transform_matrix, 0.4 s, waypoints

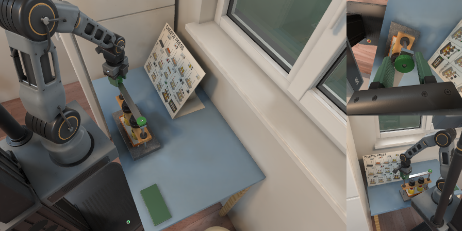R 360 131 259, -2 6 -100, 96 28 0, 44. Base. Camera 44 -526 965, 42 41 -81, 74 -68 3
matrix: -0.278 0.960 -0.018 0.360 0.958 0.279 0.064 0.131 0.067 0.000 -0.998 0.259; gripper: 0.044
base: 0.000 0.000 0.000

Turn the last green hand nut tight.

matrix: -0.279 0.960 -0.004 0.361 0.960 0.279 0.002 0.130 0.003 -0.003 -1.000 0.258
